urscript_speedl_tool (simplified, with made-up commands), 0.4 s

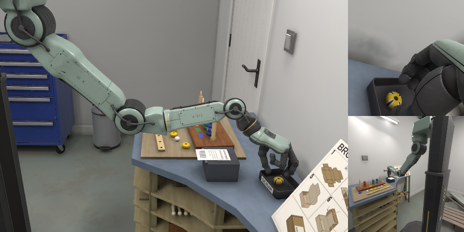R 375 598 959, 20 98 -7, 89 -21 -42, 42, tips 19 25 148, 31 86 150, 8 86 150, -14 49 72. Base. Camera 1474, 1 39 92, 100 -4 0

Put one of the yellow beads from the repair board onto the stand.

speedl(in_tool([-0.009, -0.085, -0.120, 0.05, 0.07, -0.69]), a=5)
rq_move(166)
set_thumb([0.001, 0.003, 0.000])
set_index([0.000, 0.000, 0.000])
set_middle([0.000, -0.002, -0.003])
set_ring([0.001, -0.001, 0.009])
set_base([0.000, 0.000, 0.000])
